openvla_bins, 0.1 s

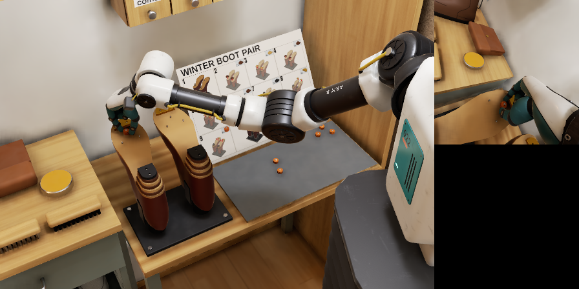R -232 -40 1418, 4 74 68, -92 -23 31, 6, tips 15 32 124, 16 63 125, 6 44 67, -10 41 60, -21 41 54. Base. Camera 1912, -4 -73 -68

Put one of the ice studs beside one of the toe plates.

128 128 128 128 128 128 25 128 128 128 128 128 128 128 128 129 128 128 129 128 128 129 128 128 128
